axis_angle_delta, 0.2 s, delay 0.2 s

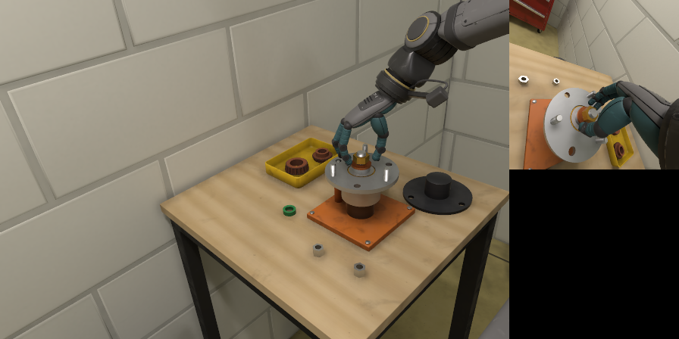R 446 40 133, -2 0 -100, 71 71 -1, 35, tips 13 16 104, 20 63 106, 5 63 105. Base. Camera 67 561 504, 69 -52 -51, -65 -75 -12

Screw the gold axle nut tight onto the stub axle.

position: 0.2 0.1 0.2; rotation: 0.00 -0.03 1.00 36.7; gripper: 3.4; thumb: 0.0 0.0 0.0; index: 0.0 0.0 0.0; middle: 0.0 0.0 0.0
base: 0.0 0.0 0.0
